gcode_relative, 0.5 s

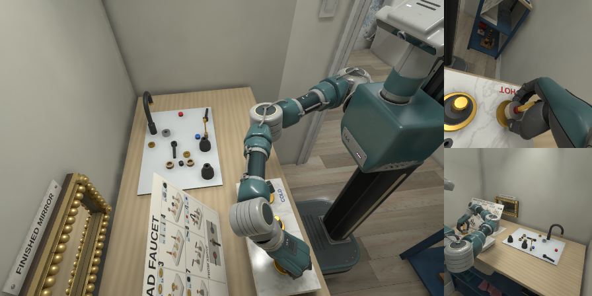R 393 291 86, 1 2 -100, -90 43 0, 31, tips 15 25 124, 24 71 125, 6 70 125, -10 40 63, -21 40 57. Base. Camera 566 456 717, -7 -67 -74, -99 12 -2

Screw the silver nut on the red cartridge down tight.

G91 G1 X-0.2 Y-0.7 Z-1.7 A-0.1 B0.7 C-39.3 S15.0
M100 (thumb) -0.1 3.5 -0.9
M100 (ring) 0.1 -0.1 -2.8
M100 (little) 0.2 0.9 -3.2
